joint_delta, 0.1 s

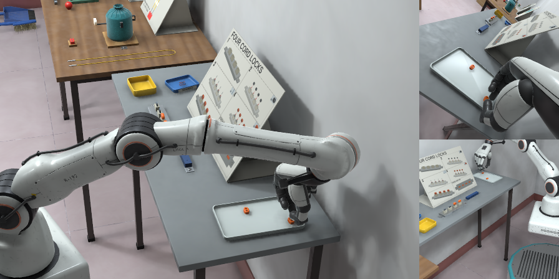R joints 40 53 44 -8 122 -157, 632 -324 42, 2 0 -100, 25 97 0, 20, tips 24 44 155, 25 89 157, 5 81 178, -14 57 94, -30 55 85. Torso joints 342. Base. Camera -268 -1226 1077, 49 68 -55, 82 -58 1

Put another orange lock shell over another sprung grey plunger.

R500510489487516497500t500500500i499500500m500501500r500500500l500500500 B500500500
